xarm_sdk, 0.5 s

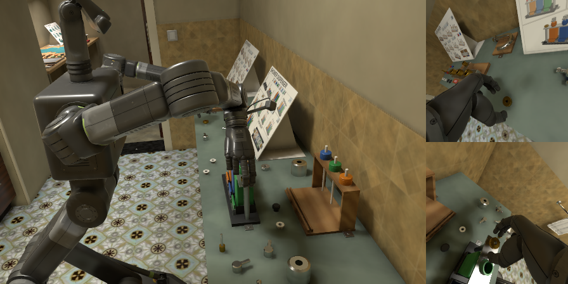R 440 -173 975, 0 1 -100, -2 -100 -1, 44, tips 15 18 124, 24 76 125, 6 76 125, -10 41 64, -22 40 58. L 361 608 876, 1 0 -100, -71 -70 0, 50, tips 15 -15 124, 23 -79 125, 6 -80 126, -10 -40 66, -21 -39 60. Base. Camera 315 -964 1470, 5 90 -43, 99 -8 -7
right.set_servo_cartesian([440.4, -173.1, 974.6, -179.7, -0.1, -1.0])
right.set_gripper_position(387)
right.move_thumb(14.6, 17.5, 124.2)
right.move_index(24.1, 76.4, 125.1)
right.move_middle(6.1, 76.0, 124.8)
right.move_ring(-10.3, 41.4, 64.1)
right.move_little(-22.0, 39.5, 57.7)
left.set_servo_cartesian([361.4, 607.5, 875.8, -179.8, -0.3, -45.3])
left.set_gripper_position(441)
left.move_thumb(15.2, -14.7, 124.2)
left.move_index(23.5, -79.5, 125.1)
left.move_middle(6.3, -79.5, 125.6)
left.move_ring(-9.7, -40.5, 66.3)
left.move_little(-21.2, -39.2, 59.7)
base.move(0.0, 0.0, 0.0)

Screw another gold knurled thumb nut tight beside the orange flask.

right.set_servo_cartesian([440.2, -173.2, 986.4, -179.7, -0.1, -1.1])
right.set_gripper_position(389)
right.move_thumb(15.3, 17.3, 124.2)
right.move_index(24.7, 76.5, 125.1)
right.move_middle(5.5, 76.2, 124.9)
right.move_ring(-10.3, 40.4, 65.2)
right.move_little(-20.9, 39.5, 59.3)
left.set_servo_cartesian([367.3, 606.5, 845.8, -179.8, -0.4, -45.3])
left.set_gripper_position(346)
left.move_thumb(15.2, -19.7, 124.2)
left.move_index(23.5, -74.5, 125.1)
left.move_middle(6.3, -72.8, 125.6)
left.move_ring(-9.8, -40.5, 66.6)
left.move_little(-20.6, -39.2, 59.3)
base.move(0.2, 0.2, 0.0)
